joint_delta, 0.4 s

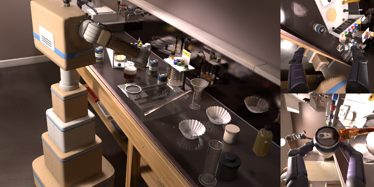R joints 61 28 -105 76 20 28 -119, 465 10 211, 23 97 -8, 8 -10 -99, 56, tips 0 -38 146, 0 35 146. L joints 126 65 -115 77 -84 40 -128, 408 423 354, 17 -50 -85, 54 -67 50, 126, tips 0 74 146, 0 -74 147. Torso joints 629. Base. Camera -797 -1605 1059, 57 65 -50, 77 -63 7

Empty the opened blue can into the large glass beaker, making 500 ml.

R470492530468514542542485t500522495i500467490 Lt500500500i500500500 B500500500
